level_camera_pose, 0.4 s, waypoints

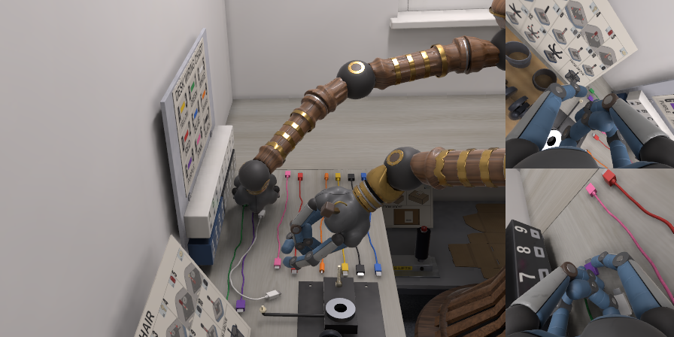R -43 947 1503, -1 70 72, 0 72 -70, 0, tips 0 21 144, 17 0 176, 0 -23 109, -18 -5 178. L 34 720 931, -78 63 -3, -63 -78 -2, 0, tips 0 -21 144, 20 0 178, 0 23 109, -20 0 178. Base. Camera 962, -3 49 87, 100 6 0
R489737626499570572500572430000t500500500i500500500m500500500r500500500 L508680483422563497437422498000t500500500i500500500m500500500r500500500 B500500500

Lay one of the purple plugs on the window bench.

R491732632499570571501571430000t500513478i487502493m500498504r511512494 Lt500487478m500502504r500500499
